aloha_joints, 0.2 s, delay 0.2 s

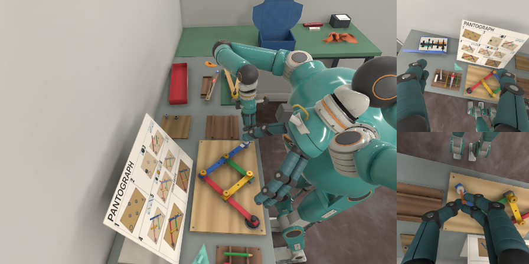R joints 107 54 -59 137 104 -93 8, 299 -68 127, -4 7 -100, -16 99 7, 0, tips 0 -7 145, 12 9 147, -12 3 145. L joints 89 132 -19 116 -59 82 -56, 378 376 435, 68 -2 -73, 3 -100 6, 126, tips 0 75 145, 12 -74 147, -12 -74 147. Torso joints 408. Base. Camera 475 678 809, 2 -73 -68, -100 3 -6
[1.555, 2.311, -0.335, 2.025, -1.035, 1.427, -0.971, 1.00, 0.000, 0.075, 0.145, 0.012, -0.074, 0.147, -0.012, -0.074, 0.147, 1.863, 0.943, -1.030, 2.385, 1.813, -1.616, 0.148, 0.00, 0.000, -0.007, 0.145, 0.012, 0.009, 0.147, -0.012, 0.003, 0.145, 0.408, 0.000, 0.000, 0.000]

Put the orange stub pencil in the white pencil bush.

[1.554, 2.311, -0.334, 2.025, -1.035, 1.427, -0.971, 1.00, 0.000, 0.075, 0.145, 0.012, -0.074, 0.147, -0.012, -0.074, 0.147, 1.855, 0.941, -1.036, 2.388, 1.799, -1.613, 0.148, 0.00, 0.000, 0.002, 0.141, 0.012, -0.002, 0.143, -0.012, 0.000, 0.143, 0.408, 0.000, 0.000, 0.000]
